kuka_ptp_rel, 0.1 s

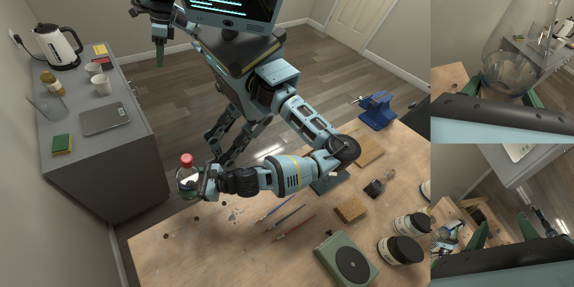R joints 146 14 -74 95 -69 102 110, 410 2 346, 20 11 -97, -38 -91 -18, 62. L joints 110 95 -91 114 -45 28 -54, 505 394 141, 69 -59 -42, -65 -76 0, 72. Torso joints 413. Camera 601 672 755, -35 -49 -80, -86 50 7

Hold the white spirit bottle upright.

R: PTP_REL {A1 0.31, A2 -1.06, A3 -0.69, A4 -1.37, A5 0.06, A6 0.10, A7 2.23}
L: PTP_REL {A1 -1.04, A2 -1.34, A3 1.19, A4 2.60, A5 -5.45, A6 -1.54, A7 5.74}
L: GRIP(69.2)
